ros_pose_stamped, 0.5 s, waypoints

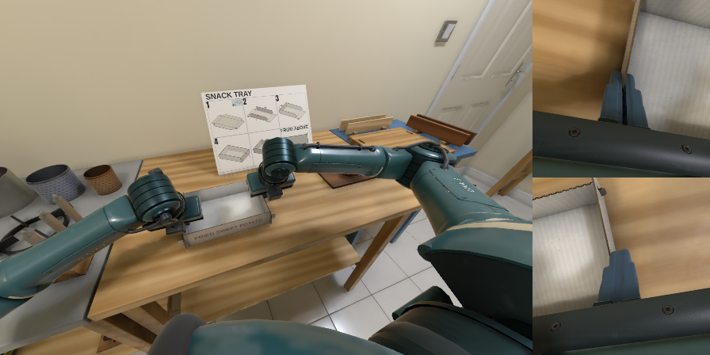R 463 -179 55, 47 -6 -88, -7 -100 3, 0. L 470 53 33, 49 0 -87, -6 -100 -3, 2. Base. Camera 108 -33 419, 72 -30 -62, -39 -92 0
right_pose: {position: {x: 0.4633, y: -0.1793, z: 0.0548}, orientation: {x: 0.970, y: -0.032, z: 0.241, w: 0.022}}
right_gripper: {position: 0.0000}
left_pose: {position: {x: 0.4695, y: 0.0526, z: 0.0329}, orientation: {x: -0.968, y: 0.031, z: -0.251, w: 0.007}}
left_gripper: {position: 0.0015}
base: {forward: 0.0000, left: 0.0000, turn_left: 0.000}

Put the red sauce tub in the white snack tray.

right_pose: {position: {x: 0.4688, y: -0.2409, z: 0.0701}, orientation: {x: 0.968, y: -0.066, z: 0.242, w: 0.026}}
right_gripper: {position: 0.0160}
left_pose: {position: {x: 0.4679, y: 0.0510, z: 0.0299}, orientation: {x: -0.968, y: 0.032, z: -0.248, w: 0.012}}
left_gripper: {position: 0.0225}
base: {forward: 0.0000, left: 0.0001, turn_left: 0.000}
